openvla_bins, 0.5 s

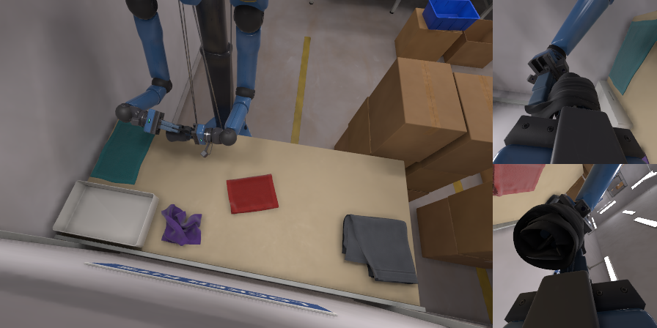R -289 -145 965, 95 30 -1, 30 -95 -11, 6. L -300 -138 1021, -99 -10 3, -1 44 90, 8. Base. Camera 1186, 0 -42 -91

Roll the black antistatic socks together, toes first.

129 126 131 128 128 129 53 128 128 128 128 128 128 16 128 128 128
